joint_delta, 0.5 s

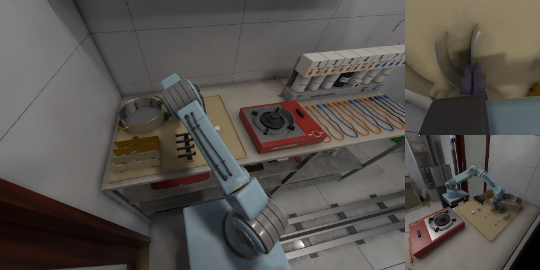R joints -28 57 -24 68 4 69 73, 682 175 40, 0 -1 -100, -100 1 0, 3. Torso joints 465. Base. Head -12 51. Camera 15 169 648, 62 -13 -77, -21 -98 0

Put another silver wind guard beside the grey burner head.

R501474494495479537489497 B500500500
